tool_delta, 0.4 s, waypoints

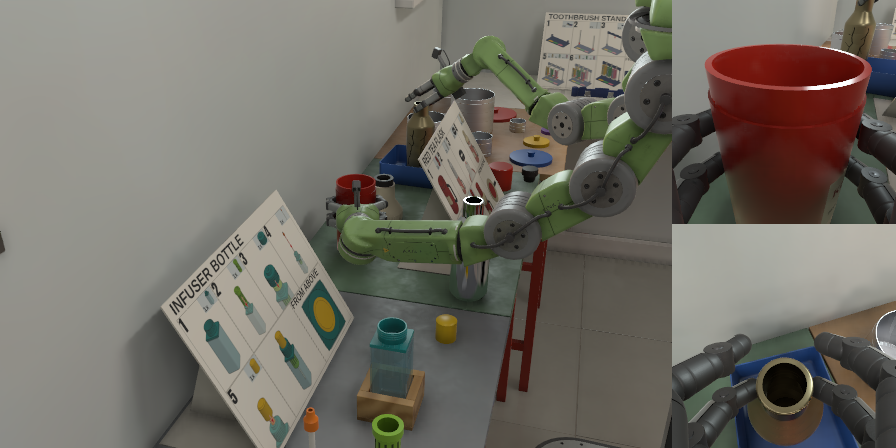R 213 591 1934, -63 62 47, 59 0 80, 44, tips 18 -30 147, 18 30 147, -18 26 146, -18 -25 146. L 28 706 1504, -2 18 98, 100 0 2, 84, tips 19 51 147, 18 -49 146, -18 -49 146, -18 50 146. Base. Camera 815, -1 45 90, 100 2 0

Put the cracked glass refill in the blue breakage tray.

R501500500500500500536t500482500i500519500m500500497r500500497 L499500501500500500485t500456492i499557479m499561480r499439480 B500500500
